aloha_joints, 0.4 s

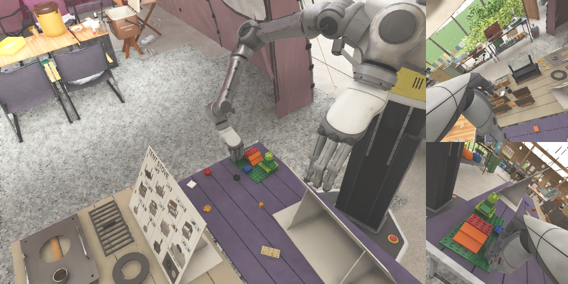R joints -7 70 -32 96 109 -47 -91, 323 -482 40, 0 1 -100, 21 98 1, 15, tips 15 28 134, 16 70 135, 7 48 67, -11 46 60. L joints 91 45 -59 110 67 -97 80, 659 45 623, 0 0 -100, -100 0 0, 104, tips 9 10 133, 25 -112 135, 7 -113 135, -11 -113 131. Torso joints 840. Base. Camera 1090 192 1057, -51 -54 -67, -68 73 -7
[1.591, 0.778, -1.036, 1.915, 1.161, -1.695, 1.397, 1.00, 0.009, 0.010, 0.133, 0.025, -0.112, 0.135, 0.007, -0.113, 0.135, -0.011, -0.113, 0.131, -0.128, 1.221, -0.551, 1.675, 1.894, -0.814, -1.593, 0.14, 0.015, 0.028, 0.134, 0.016, 0.070, 0.135, 0.007, 0.048, 0.067, -0.011, 0.046, 0.060, 0.840, 0.000, 0.000, 0.000]

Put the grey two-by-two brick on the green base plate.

[1.591, 0.778, -1.036, 1.915, 1.161, -1.695, 1.397, 1.00, 0.009, 0.010, 0.133, 0.025, -0.112, 0.135, 0.007, -0.113, 0.135, -0.011, -0.113, 0.131, -0.125, 1.216, -0.553, 1.668, 1.893, -0.819, -1.597, 0.00, 0.015, 0.046, 0.129, 0.019, 0.054, 0.130, 0.007, 0.048, 0.068, -0.011, 0.045, 0.061, 0.840, 0.000, 0.000, 0.000]
